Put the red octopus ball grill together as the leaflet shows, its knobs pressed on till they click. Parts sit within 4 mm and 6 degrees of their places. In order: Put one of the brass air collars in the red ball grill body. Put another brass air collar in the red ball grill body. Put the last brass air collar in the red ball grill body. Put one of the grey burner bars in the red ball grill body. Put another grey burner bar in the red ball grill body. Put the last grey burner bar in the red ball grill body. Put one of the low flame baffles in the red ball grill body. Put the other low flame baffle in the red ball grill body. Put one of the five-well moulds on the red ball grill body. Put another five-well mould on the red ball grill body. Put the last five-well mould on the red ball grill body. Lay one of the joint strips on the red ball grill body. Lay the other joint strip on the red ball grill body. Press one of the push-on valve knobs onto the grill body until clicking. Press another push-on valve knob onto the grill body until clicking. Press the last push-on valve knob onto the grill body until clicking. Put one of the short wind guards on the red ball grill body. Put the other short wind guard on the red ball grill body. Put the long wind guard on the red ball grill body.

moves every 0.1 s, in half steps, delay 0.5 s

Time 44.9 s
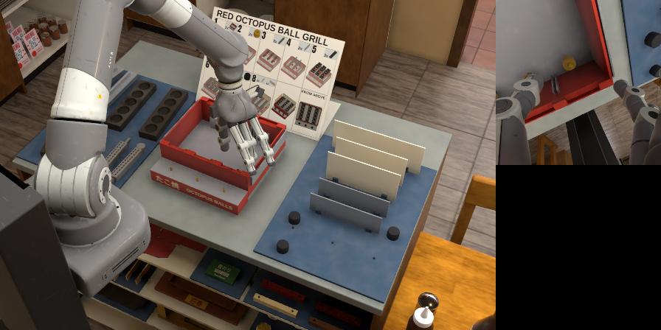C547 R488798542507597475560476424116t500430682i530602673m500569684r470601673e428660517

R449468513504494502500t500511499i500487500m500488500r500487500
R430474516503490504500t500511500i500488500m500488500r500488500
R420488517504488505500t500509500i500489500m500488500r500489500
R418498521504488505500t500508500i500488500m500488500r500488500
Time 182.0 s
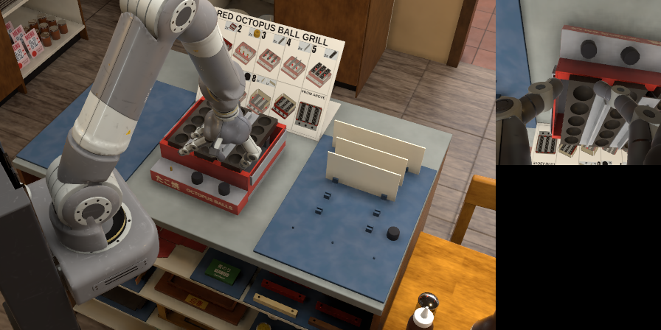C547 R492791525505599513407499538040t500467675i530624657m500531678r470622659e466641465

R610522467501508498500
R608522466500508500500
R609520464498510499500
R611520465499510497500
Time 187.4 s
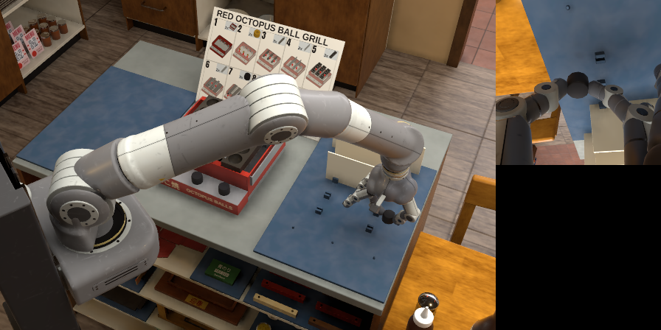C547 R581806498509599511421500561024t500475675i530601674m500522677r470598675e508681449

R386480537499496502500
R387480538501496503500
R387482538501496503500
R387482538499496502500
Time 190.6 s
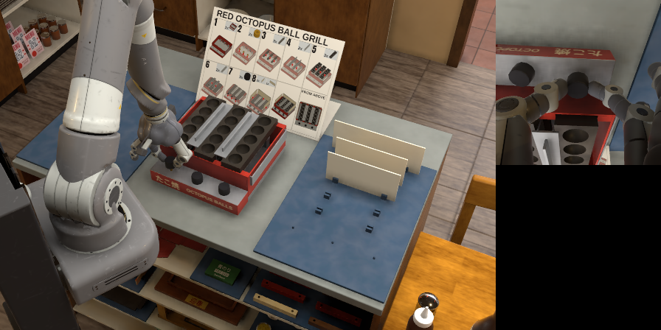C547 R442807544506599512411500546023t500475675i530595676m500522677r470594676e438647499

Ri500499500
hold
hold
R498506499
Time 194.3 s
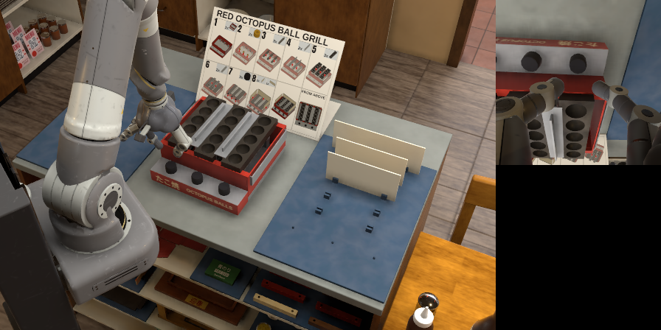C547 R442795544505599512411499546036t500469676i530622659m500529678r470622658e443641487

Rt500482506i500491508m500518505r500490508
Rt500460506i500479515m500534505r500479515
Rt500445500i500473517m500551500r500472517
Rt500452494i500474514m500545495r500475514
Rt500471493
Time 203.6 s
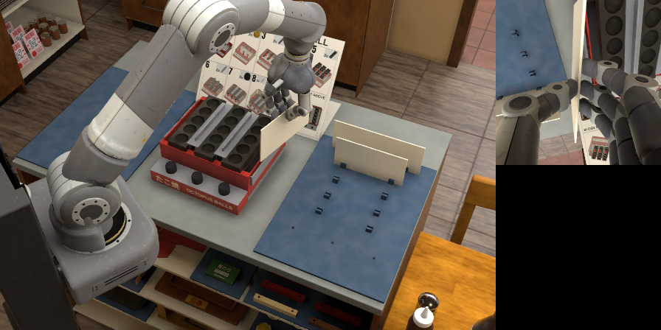C547 R516768548491599507419489557000t500489675i530509677m500508678r470508678e478650471

hold
hold
R499506502
R496514503502500501500
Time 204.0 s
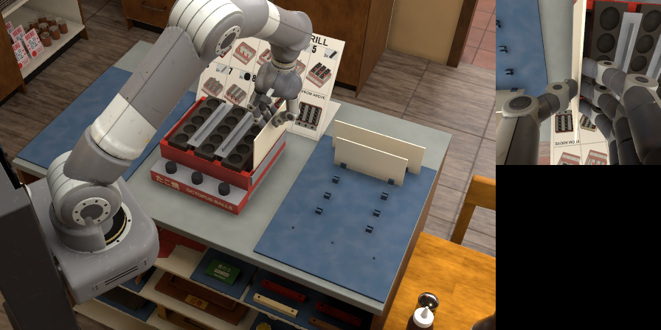C547 R511776549489599506412487546000t500489675i530509677m500508678r470508678e480653472

R495512502
R495508502
R495508502
R496510503
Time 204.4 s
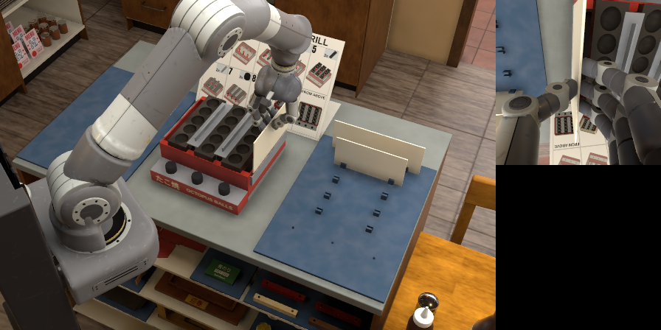C547 R511777549488599506412487546000t500489675i530509677m500508678r470508678e481654473

R499512502
R500510500
R498506499
hold
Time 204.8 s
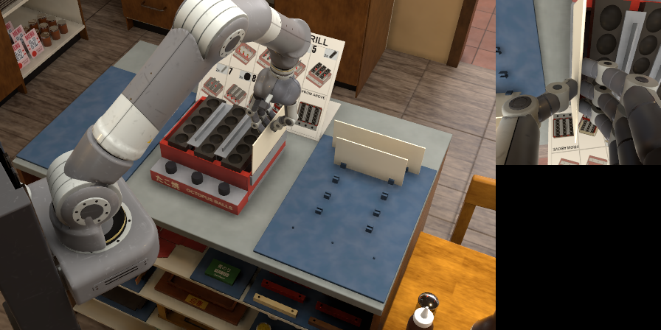C547 R510780550488599507412486546000t500489675i530509677m500508678r470508678e482655473

R500498500
hold
R501500498
R500510500
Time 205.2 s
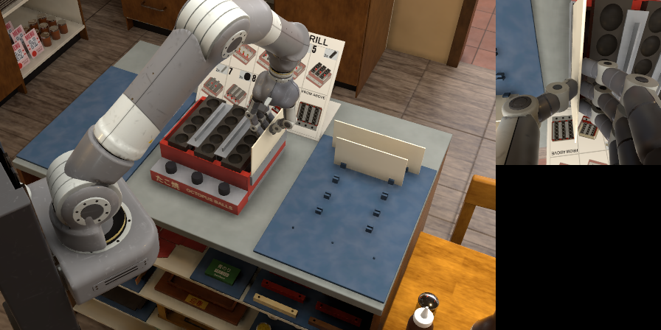C547 R510783550488599507412486546000t500489675i530509677m500508678r470508678e482656474

R500520500498500499500
R500520500499500497500
R500516500
R498508499
hold
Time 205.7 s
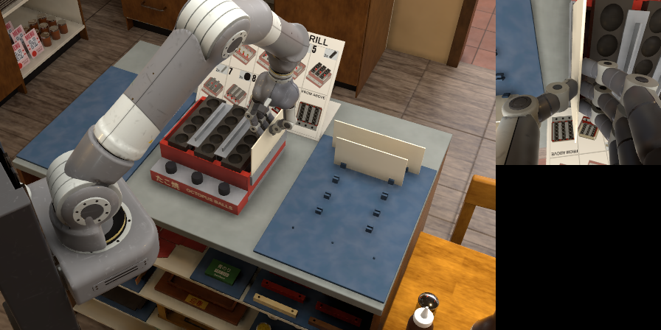C547 R510783550488599507412486546000t500489675i530509677m500508678r470508678e483656474

R500498500
hold
Rt500521489i500489495m500487494r500488495
Rt500507497i500496499m500496499r500496499
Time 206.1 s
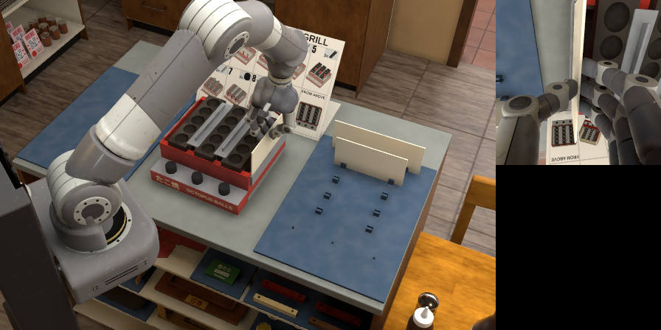C547 R510788550489599506412487546000t500489675i530509677m500508678r470508678e484658476

Rt500499500i500501500m500501500r500501500
Rt500498500i500502500m500502500r500502500
Rt500497500i500503500m500503500r500503500
Rt500497499i500504499m500504499r500504499
Rt500494500i500506500m500507500r500506500
Rt500496500
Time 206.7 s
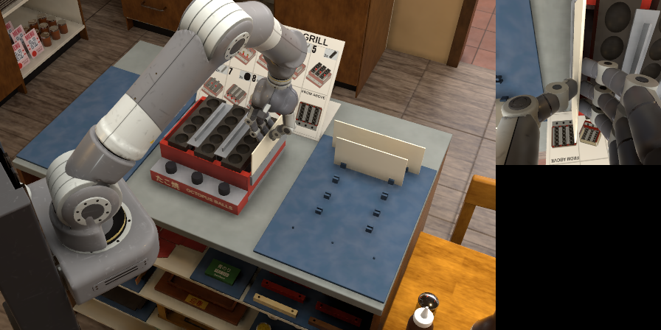C547 R510788550489599507412487546000t500488675i530509678m500509678r470509678e484658476

hold
Rm500501500r500502500
Rt500499500
hold
hold
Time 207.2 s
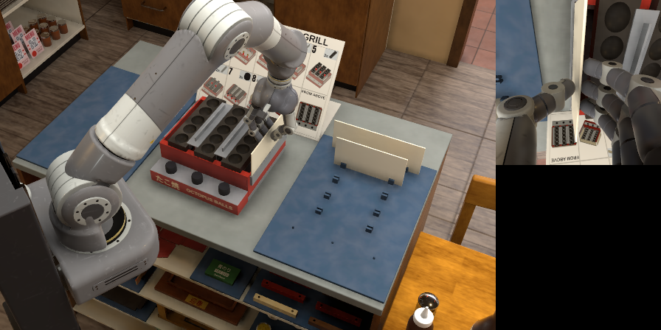C547 R510787550489599507412487546011t500482676i530516678m500516678r470516678e483658476

hold
Ri500501500
R500502500
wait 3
R501466498
R507434499498504499500
R533430498498520499500
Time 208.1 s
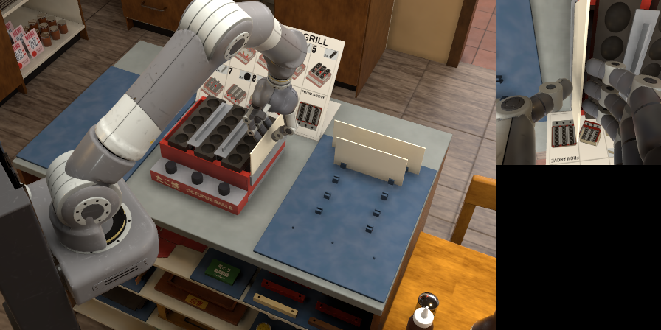C547 R510788550489599506412487546014t500480676i530517678m500517678r470517678e484658476

R561448497498540499500
R586482497498554499500
R595512498498562499500
R599526498499564497500
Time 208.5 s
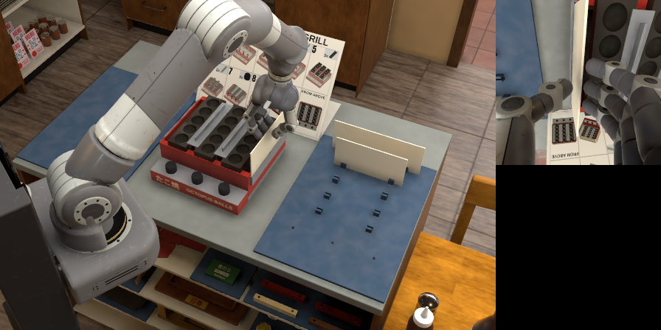C547 R510780550490599506413488547014t500480676i530518678m500517678r470517678e481654474

R599528498502564496500
R600528496504566497500
R601528494503566499500
R600530496503566499500
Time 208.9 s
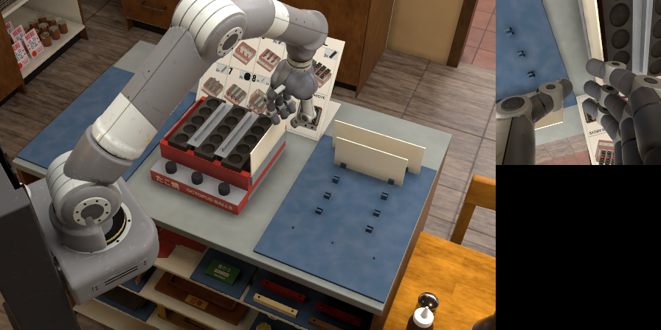C547 R528775550493599508437489577014t500480676i530518678m500517678r470517678e483656475

R599532498505564498500
R595532498506560497500
R587532496505556498500
R568532497505544498500
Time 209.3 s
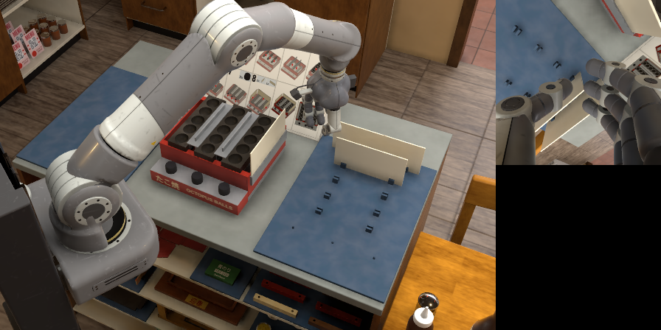C547 R550781549499599511483489598014t500480676i530518678m500517678r470517678e490666480

R548530499505532498500
R525518500504516497500
R509506500
R500500500501500498500
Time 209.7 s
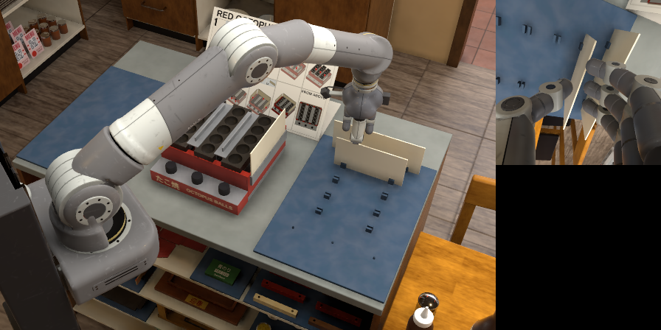C547 R569787549504599513524486596014t500480676i530518678m500517678r470517678e495677483

hold
R500502500
R501516498
R499530497500502500500
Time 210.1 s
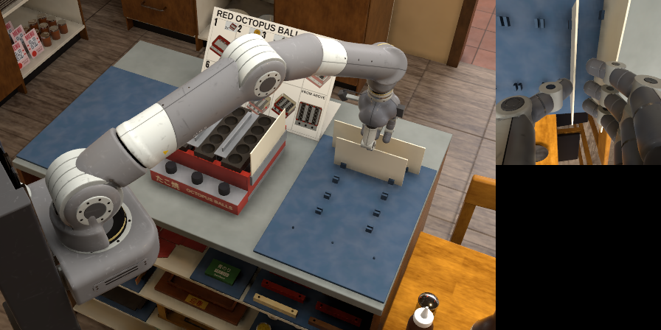C547 R578792549507599515543484589014t500480676i530518678m500517678r470517678e499687485

R499536497
R500530500
R500524500
R500518500
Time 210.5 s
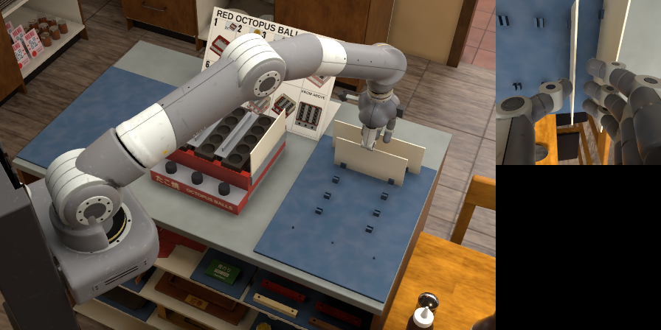C547 R578793549507599515543483589014t500480676i530518678m500517678r470517678e499686485

hold
R500502500
Rt500504500i500497500m500496500r500496500
Ri500496500m500495500r500495500
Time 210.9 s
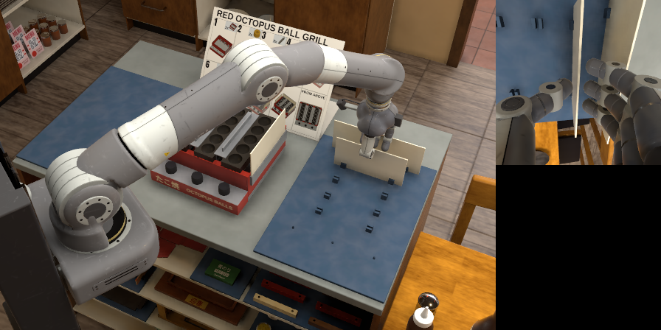C547 R578801548507599515544484589014t500480676i530518678m500517678r470517678e500691486

Rt500504500i500496500m500495500
Rt500504500i500496500m500495500r500495500
Rt500504500i500496500m500495500r500495500
Rt500504500i500496500m500495500r500495500
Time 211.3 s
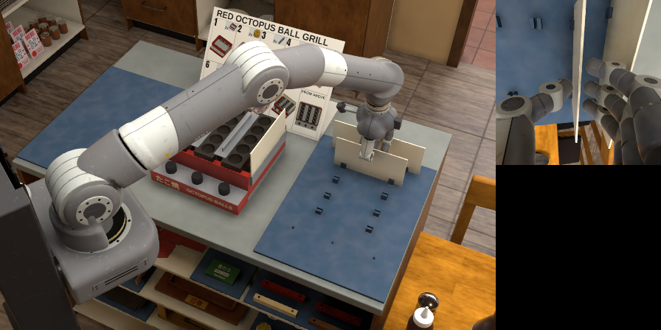C547 R578802548507599515543484589014t500480676i530518678m500517678r470517678e501691486

Rt500502500i500495500m500496500r500496500
Rt500499500i500495500m500500499r500500499
Rt500510495i500496498m500494497r500494497
Rt500521490i500492496m500489495r500489495
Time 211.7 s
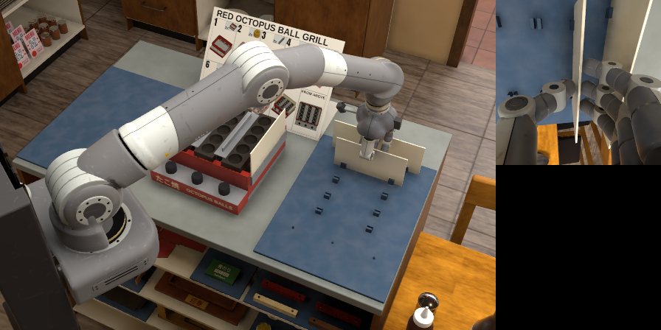C547 R578802548507599515543484589003t500485676i530513678m500511678r470512678e501691486

Rt500530483i500488493m500484493r500485493
Rt500528484
Rt500527485i500487494
Rr500485493
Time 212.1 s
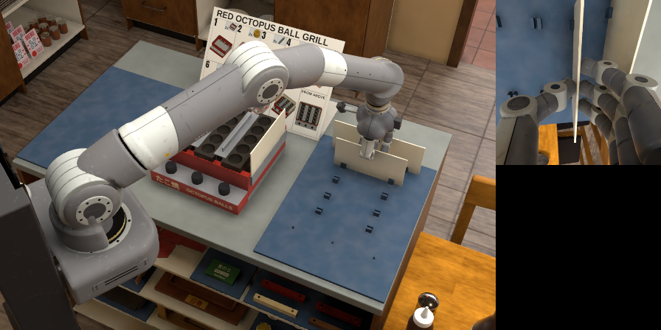C547 R578802548507599515543484589001t500485676i530509678m500509678r470509678e501691486

hold
R500492500
R500466500
R500436500
R498416499
R498410499
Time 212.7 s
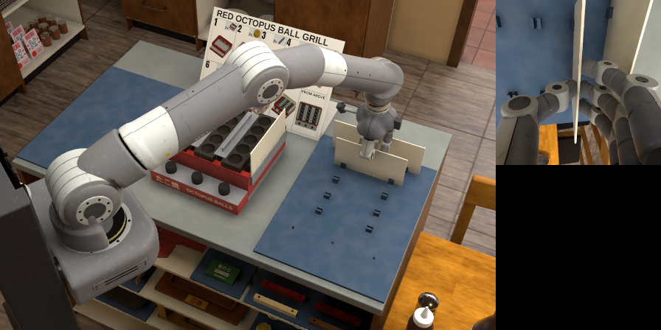C547 R578802548507599515543484589000t500488675i530508677m500508678r470508677e501691486

R497410501
R492412502500498500500
R482412504498494499500
R470416509497490501500
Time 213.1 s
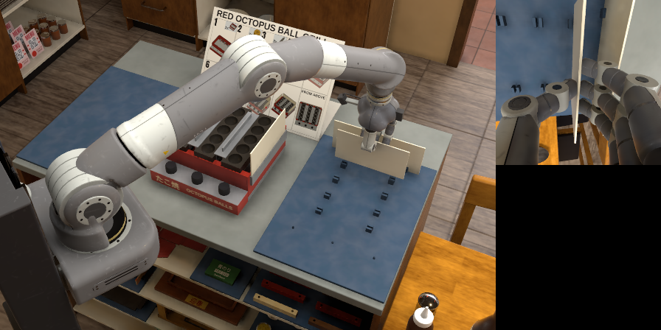C547 R578793548507599515543483589000t500488675i530508677m500508678r470508677e499687485

R448426515497482501500
R428438519496476500500
R406456526494470499500
R389474532494464499500
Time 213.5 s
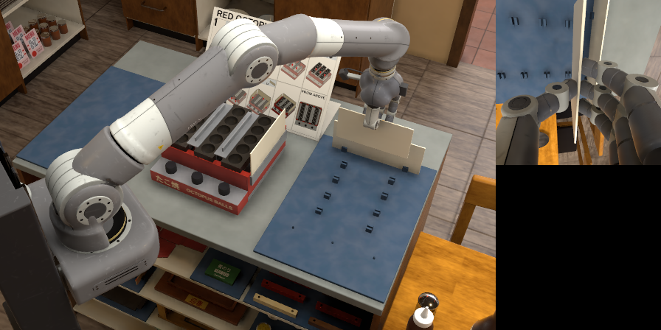C547 R577773549508599515542483589000t500488675i530508677m500508678r470508677e495677483

R380492534495460502500
R380500532495460502500
R381504530496460500500
R381504533496460500500
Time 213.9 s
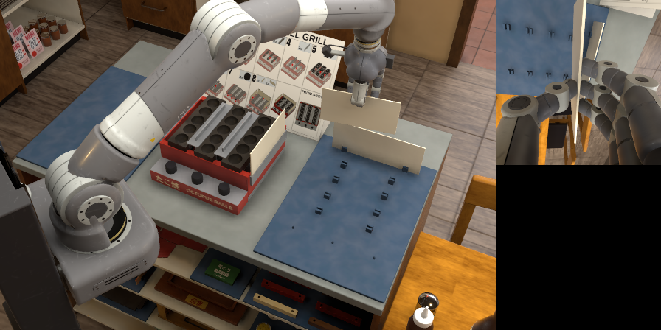C547 R564757552507599514528485595000t500488675i530509677m500508678r470508677e487665482

R381504533496460500500
R380504534496460503500
R379502533496460503500
R381502533497462501500
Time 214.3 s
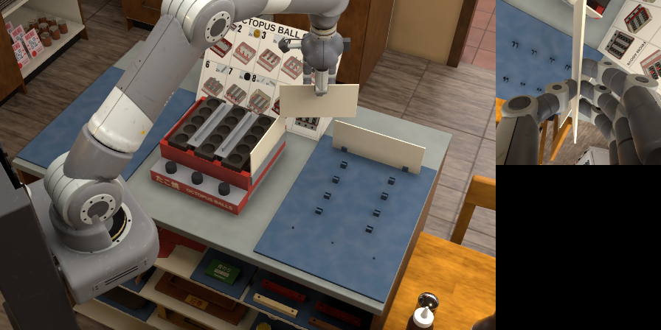C547 R537756559503599512498488599000t500488675i530508677m500508678r470508677e475654481

R381504533497462501500
R381504533496460503500
R381504533496460503500
R381504533499460502500
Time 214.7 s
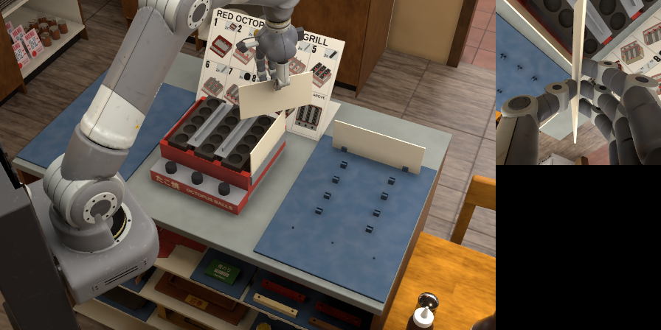C547 R507757567500600509463491593000t500488675i530509677m500508678r470508677e464647482

R381508533499460502500
R387516531499462502500
R403528526500468504500
R423536519501474503500
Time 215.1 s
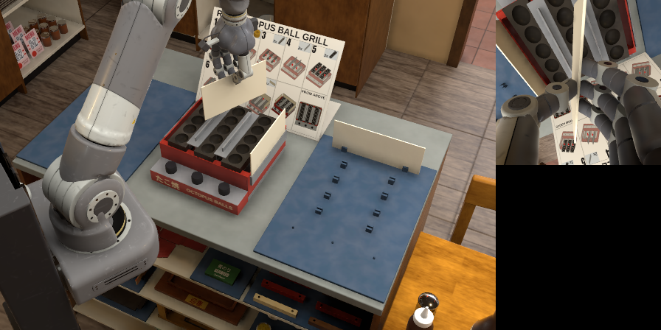C547 R483758574497600507440493580000t500488675i530509677m500508678r470508677e459645484

R447542514501482503500
R460550510499488502500
R478552506500492500500
R490548501
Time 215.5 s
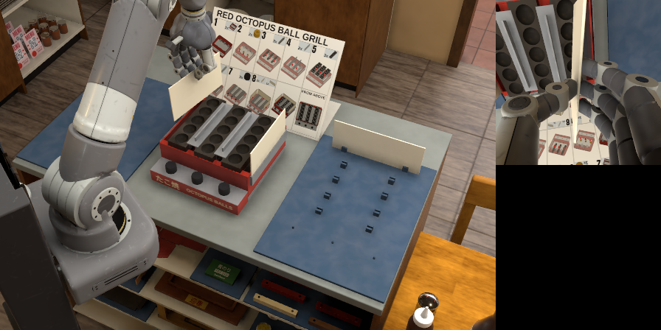C547 R455763581494600504418493556000t500488675i530509677m500508678r470508677e453647491

R498526499
R500506500502500501500
hold
hold
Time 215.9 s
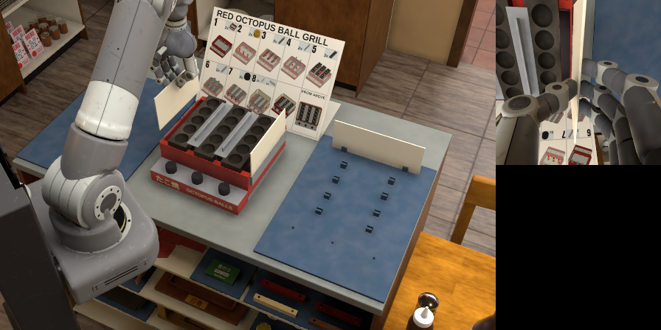C547 R446772584493600503412492547000t500488675i530509677m500508678r470508677e453650497

R503504499
R505512498502498501500
R508512498
R508506498
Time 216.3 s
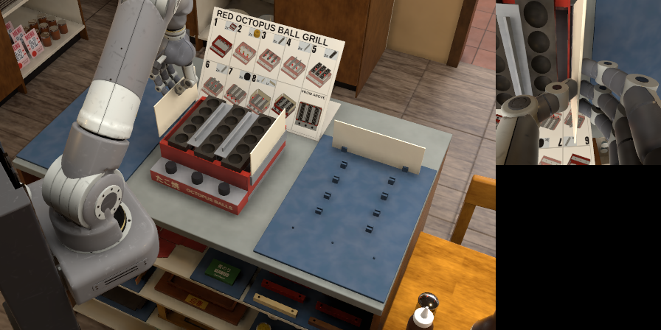C547 R445777584493600504412492547000t500488675i530509677m500508678r470508677e454653500

R504506497
R502510496
R501512498
R503510499
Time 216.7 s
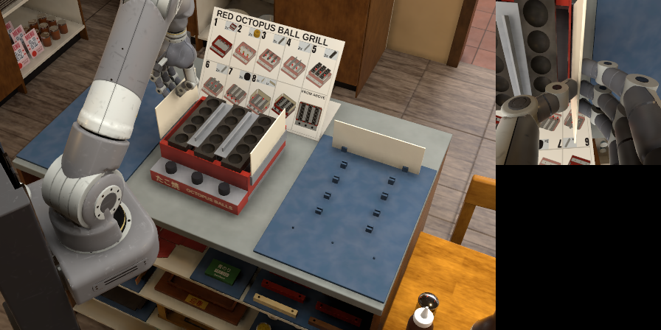C547 R446780584492600504411491546000t500488675i530509677m500508678r470508677e455654500

R500506500
hold
hold
R501498498
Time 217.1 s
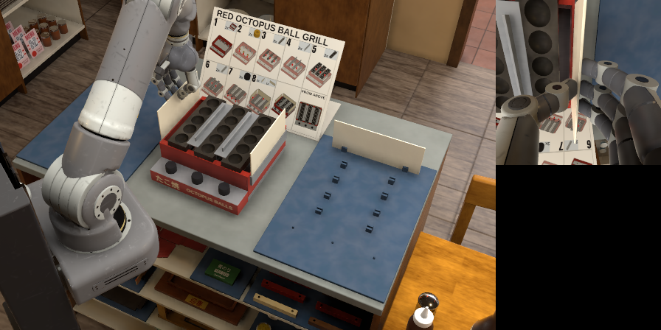C547 R447781584492600504412491546000t500488675i530509677m500508678r470508677e456654500

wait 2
R500510500
R500520500502500501500
R501522498501500503500
R501516498
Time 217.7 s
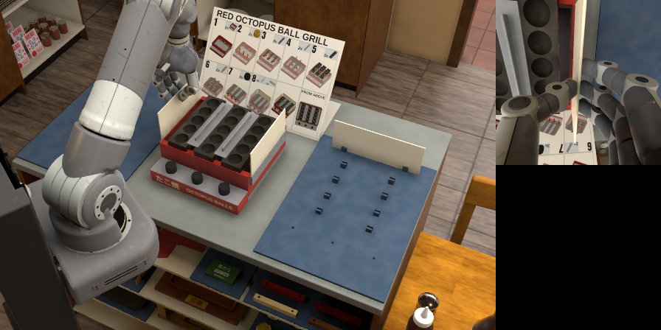C547 R447783584492600504412491546000t500488675i530509677m500508678r470508677e456655501

hold
R500500500
hold
hold
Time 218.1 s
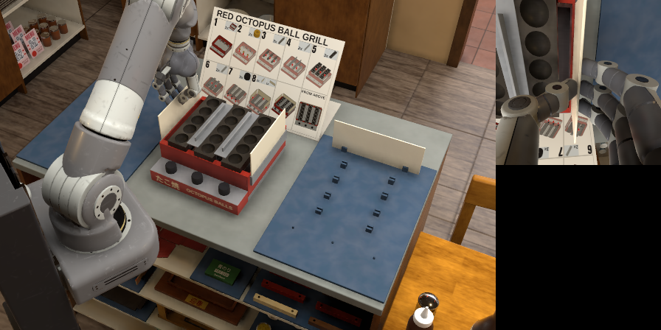C547 R447787583491600505412490546000t500488675i530509677m500508678r470508677e457657502

R500500500t500514494i500493497m500492497r500493498
Rt500500499i500499500m500499500r500499500
Rt500499500i500501500m500501500r500501500
R501498498t500498500i500503500m500503500r500503500
Rt500497499i500504499m500504499r500504499
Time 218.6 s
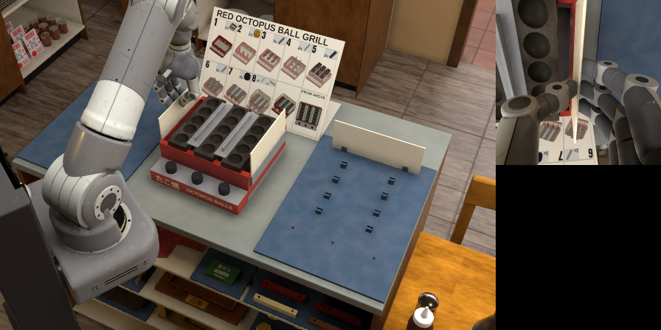C547 R447788584491599505412490546000t500488675i530509677m500508678r470508677e457658503

Rt500495500i500506500m500508500r500507500
Rt500495500m500506500
Rt500497501i500504501
hold
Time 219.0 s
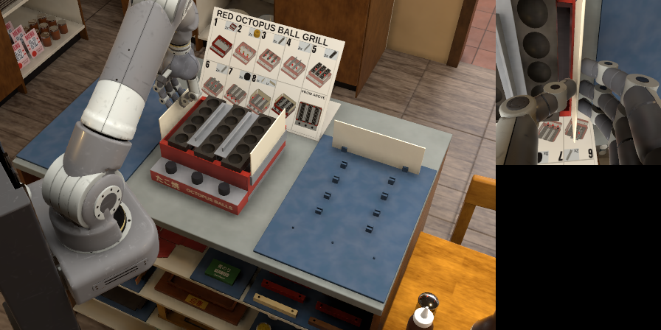C547 R447788584491599505412490546001t500486676i530510678m500510678r470509678e457658503

Rm500501500r500501500
Ri500501500
hold
hold
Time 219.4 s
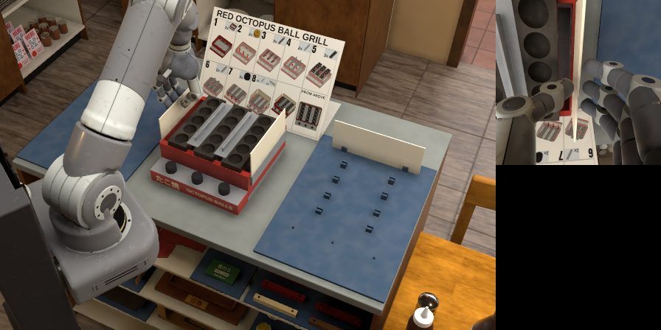C547 R447788584491599505412490546012t500481675i530516678m500517678r470516678e457658503

R505468498500502500500
R517438498500506500500
R543434492501514498500
R571446487499522497500
R597466485497530496500
R612484484497536494500
R617498482498538495500
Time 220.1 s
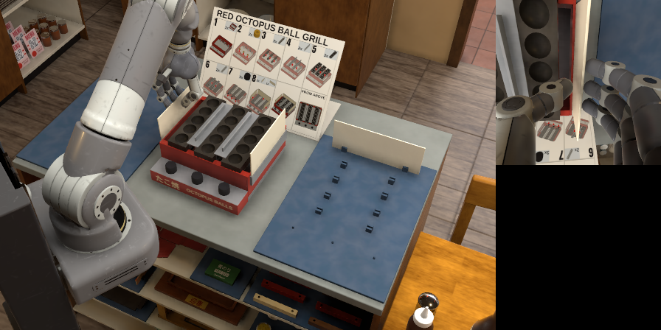C547 R448783584491599505412490547014t500481676i530517678m500517678r470517678e457654499

R615508482498538495500
R615512482499538493500
R614512483501538494500
R615510482501538494500
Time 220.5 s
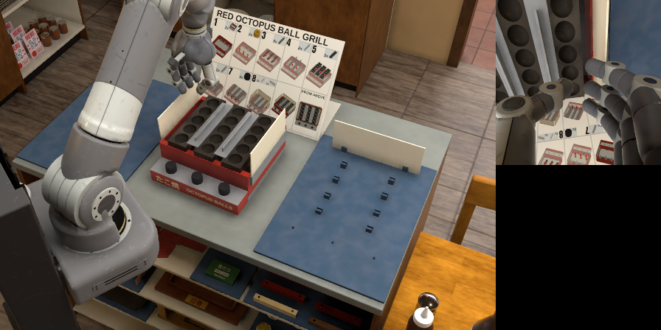C547 R462773581494600506420492560014t500481676i530517678m500518678r470517678e458651494

R615510482501538494500
R615510482504538493500
R615512482504538493500
R615512482504538493500
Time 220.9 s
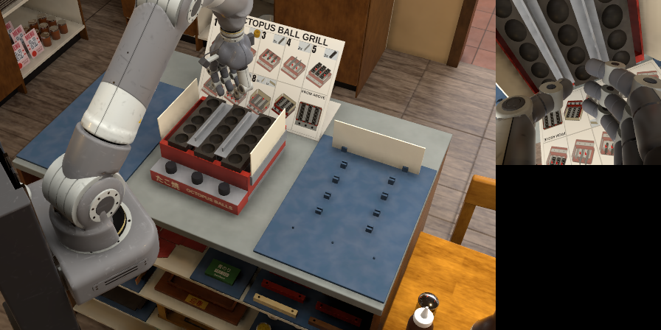C547 R492774577501600506445496583014t500481676i530517678m500518678r470517678e465654493

R615510482504536493500
R615510482506536494500
R614510483507538492500
R617512482507538492500
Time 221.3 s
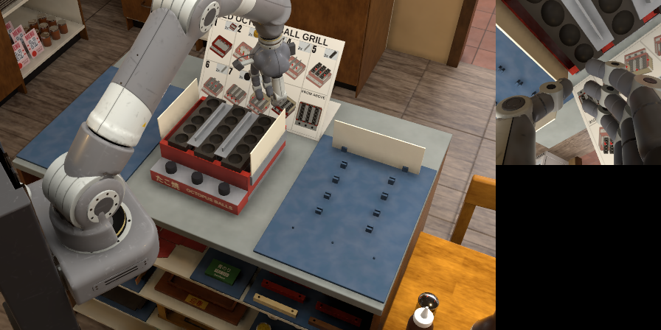C547 R518777573507600506472496596014t500481676i530517678m500518678r470517678e472660494

R615514482507538492500
R613518482508536493500
R607522484508534493500
R592528487507528495500
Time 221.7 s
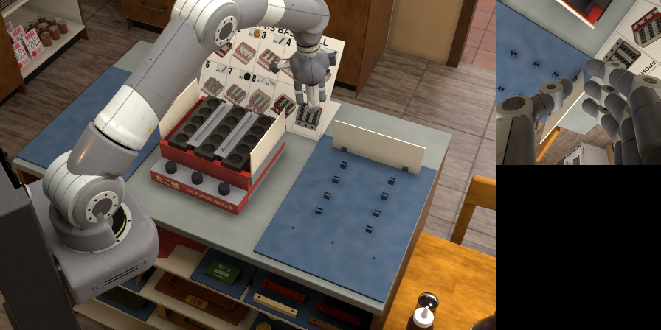C547 R541779570512599506496494600014t500481676i530517678m500518678r470517678e478667495

R569534490505522496500
R547542494505516496500
R526542498505508496500
R510526499
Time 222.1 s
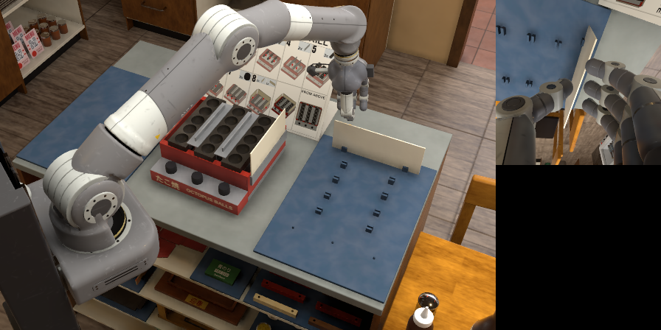C547 R567782566518598506525489596014t500481676i530517678m500518678r470517678e487680497

R502508501
hold
R500500500500500500500
R500500500
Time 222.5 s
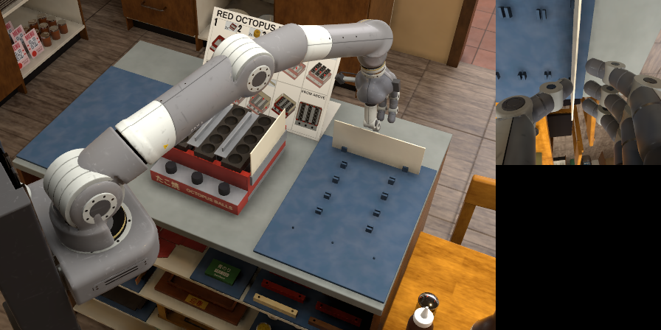C547 R583790563521598506542485589014t500481676i530517678m500518678r470517678e494697498

hold
R500502500
R500514500498500499500
R499528497
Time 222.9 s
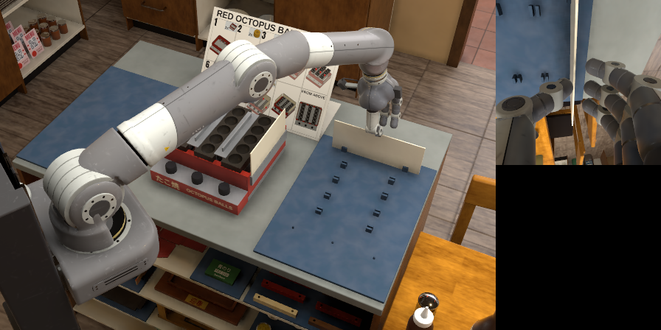C547 R585793563522597507543483589014t500481676i530517678m500518678r470517678e495699498

R499534497
R501532498
R500526500
R500518500
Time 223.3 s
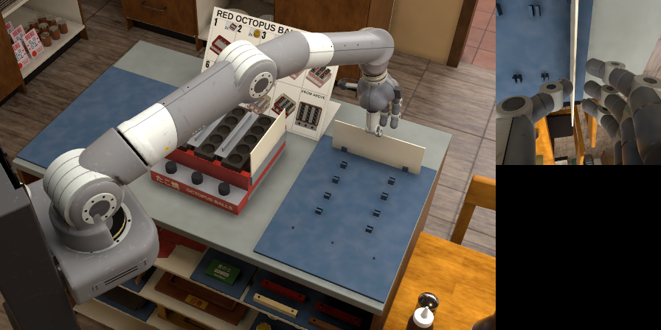C547 R585794563523597507543484589014t500481676i530517678m500518678r470517678e495700499

hold
hold
R500500500
Rt500504500i500496500m500496500r500496500
